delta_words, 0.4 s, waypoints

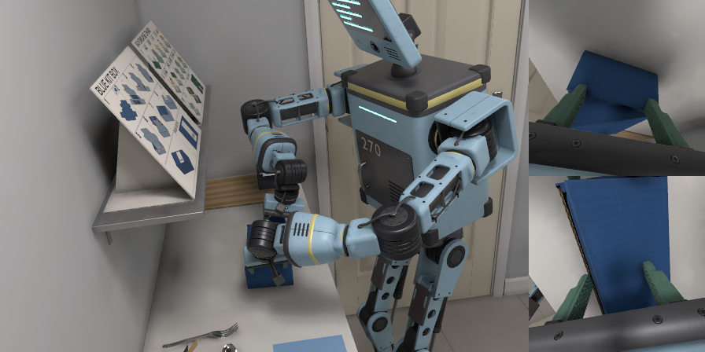R -49 788 1242, -27 96 -1, -96 -27 -2, 69. L -80 807 1117, -3 81 58, -100 3 -10, 80. Base. Camera 1759, -5 43 90, 99 11 0

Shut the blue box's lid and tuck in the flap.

R right 35 down 6 tipleft 12 L down 14 near 1 tipnear 2 tipleft 2 close 1 B500500500
